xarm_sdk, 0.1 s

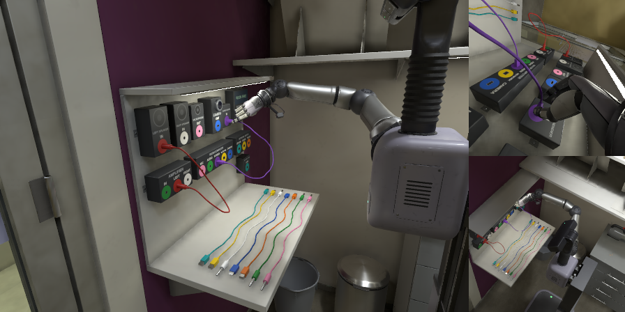R 590 -262 351, 83 3 -55, -2 100 2, 11, tips 12 22 105, 12 56 106, 5 36 62, -8 34 55. Base. Camera 143 675 534, 42 -86 -30, -90 -43 -4
arm.set_servo_cartesian([589.8, -262.0, 350.8, 178.4, 56.4, 179.9])
arm.set_gripper_position(121)
arm.move_thumb(12.0, 21.9, 104.8)
arm.move_index(12.3, 55.8, 105.7)
arm.move_middle(5.4, 36.0, 61.9)
arm.move_ring(-8.0, 34.0, 55.0)
base.move(0.0, 0.0, 0.0)

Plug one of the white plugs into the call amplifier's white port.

arm.set_servo_cartesian([546.9, -252.4, 361.3, 172.0, 52.7, 174.3])
arm.set_gripper_position(104)
arm.move_thumb(12.4, 22.7, 105.1)
arm.move_index(12.0, 55.6, 104.8)
arm.move_middle(5.3, 36.1, 62.2)
arm.move_ring(-8.0, 34.0, 55.1)
base.move(0.2, -0.1, 0.0)
